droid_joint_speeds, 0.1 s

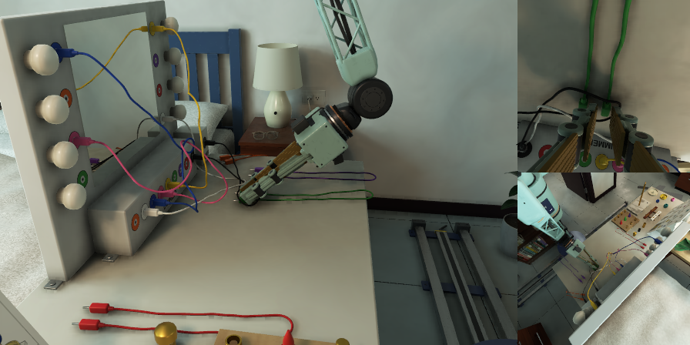R joints 8 74 130 -16 -73 -9, 768 -17 30, 75 16 -64, -21 98 0, 21. Torso joints 327. Camera 585 869 479, 17 -90 -41, -98 -17 -2

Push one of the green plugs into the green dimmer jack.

[-0.02, 0.00, 0.00, 0.02, -0.01, 0.00, 1.00, 0.000]
